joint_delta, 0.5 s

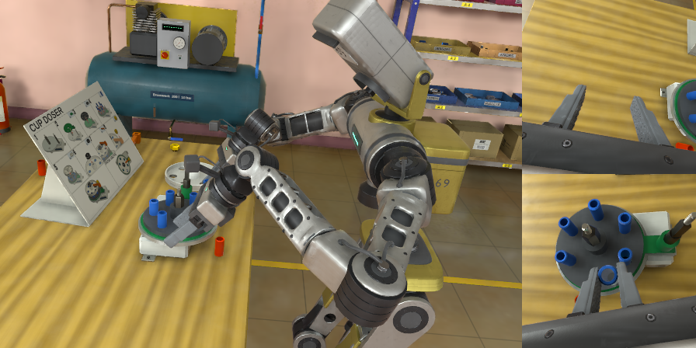R joints 55 33 -58 126 -143 99 60, 452 -90 162, 57 11 -81, 18 -98 0, 22. L joints 68 68 -57 127 -121 78 51, 479 260 241, 67 -6 -74, -8 -100 0, 60. Torso joints 425. Base. Camera 363 1054 761, -4 -90 -44, -100 0 9

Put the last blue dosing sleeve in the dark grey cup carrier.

R484455451454450454492495 L501500501500502500499500 B500500500
